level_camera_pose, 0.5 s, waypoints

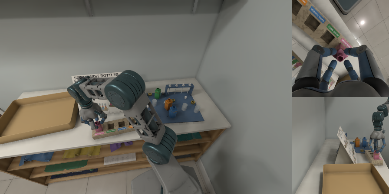R -297 607 401, 0 100 0, -97 0 -25, 39, tips 0 -29 157, 29 0 157, 0 29 158, -29 0 158. Base. Camera 719, 0 70 72, 100 0 0
R426652350500600500403500475039t500500500i500500500m500500500r500500500 B500500500

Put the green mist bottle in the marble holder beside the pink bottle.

R439643361500600500401500485038t500499500
